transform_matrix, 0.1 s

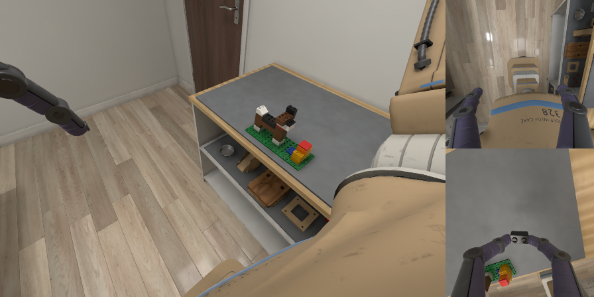R 95 -721 183, 0 -1 -100, -92 39 0, 24, tips 0 -21 145, 0 20 146. L 278 51 400, 0 0 -100, 0 -100 0, 126, tips 0 75 146, 0 -74 147. Base. Head -38 48. Camera 86 -52 511, 53 -41 -74, -62 -79 0
right matrix: -0.388 -0.922 -0.001 0.095 -0.922 0.388 -0.012 -0.721 0.011 -0.004 -1.000 0.183; gripper: 0.024; thumb: 0.000 -0.021 0.145; index: 0.000 0.020 0.146
left matrix: 1.000 0.000 -0.002 0.278 0.000 -1.000 0.004 0.051 -0.002 -0.004 -1.000 0.400; gripper: 0.126; thumb: 0.000 0.075 0.146; index: 0.000 -0.074 0.147
base: 0.000 0.000 0.000
head: -0.663 0.836

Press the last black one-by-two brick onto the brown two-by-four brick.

right matrix: -0.314 -0.949 -0.003 0.139 -0.949 0.314 0.002 -0.678 -0.001 0.003 -1.000 0.195; gripper: 0.010; thumb: 0.000 0.010 0.128; index: 0.000 -0.025 0.117
left matrix: 1.000 0.000 -0.002 0.279 0.000 -1.000 0.002 0.051 -0.002 -0.002 -1.000 0.399
